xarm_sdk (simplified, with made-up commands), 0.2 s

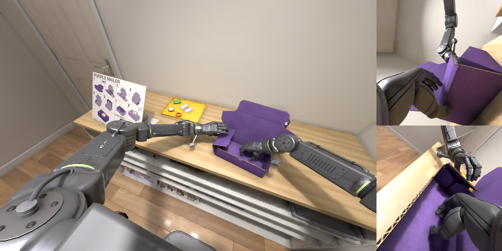R 553 -116 15, 0 0 -100, 29 96 0, 24, tips 13 22 104, 18 59 105, 3 58 105, -10 59 102, -23 61 91. L 603 27 79, 50 -68 -53, 12 66 -74, 46, tips 12 -10 104, 18 -68 106, 3 -68 105, -10 -68 102, -23 -69 92. Base. Camera 127 32 567, 67 26 -70, 37 -93 0
right.set_servo_cartesian([552.5, -115.5, 15.0, 179.8, 0.2, 163.0])
right.set_gripper_position(258)
right.move_thumb(13.0, 21.8, 104.2)
right.move_index(17.6, 59.2, 105.3)
right.move_middle(3.5, 58.4, 105.3)
right.move_ring(-10.3, 59.1, 102.4)
right.move_little(-23.3, 60.6, 91.5)
left.set_servo_cartesian([602.7, 27.3, 78.8, -125.6, 24.3, -160.3])
left.set_gripper_position(482)
left.move_thumb(11.7, -9.6, 104.3)
left.move_index(18.2, -68.2, 105.8)
left.move_middle(3.1, -67.5, 104.9)
left.move_ring(-10.3, -68.3, 102.5)
left.move_little(-22.8, -69.4, 91.9)
base.move(0.0, 0.0, 0.0)

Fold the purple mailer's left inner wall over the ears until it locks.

right.set_servo_cartesian([550.9, -118.3, 3.9, 180.0, -0.1, 163.1])
right.set_gripper_position(419)
right.move_thumb(12.0, 9.2, 105.5)
right.move_index(17.7, 64.2, 106.2)
right.move_middle(3.5, 58.9, 105.9)
right.move_ring(-10.3, 59.4, 102.4)
right.move_little(-23.2, 60.4, 91.9)
left.set_servo_cartesian([599.9, 8.5, 80.4, -126.5, 26.9, -158.9])
left.set_gripper_position(454)
left.move_thumb(12.9, -11.0, 104.2)
left.move_index(17.2, -67.3, 104.8)
left.move_ring(-10.3, -68.5, 102.5)
base.move(0.0, -0.1, 0.0)
